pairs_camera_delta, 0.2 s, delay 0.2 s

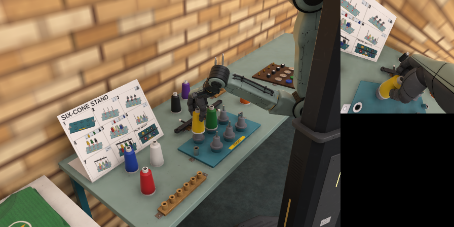R 121 5 1308, 5 84 54, -42 -47 78, 38, tips 20 26 148, 31 84 150, 8 83 149, -13 52 68. Base. Camera 1667, -7 -85 -52

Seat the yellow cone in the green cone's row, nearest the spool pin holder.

position x=+2 y=+27 z=+15 rotation rx=+0.0 ry=-0.1 rz=+0.1 grip=-15 thumb thumb_x=+1 thumb_y=+15 thumb_z=-3 index index_x=-1 index_y=-7 index_z=-2 middle middle_x=+0 middle_y=-7 middle_z=-2 ring ring_x=+0 ring_y=+0 ring_z=+0 | base forward=+0 left=+0 turn_left=+0.0
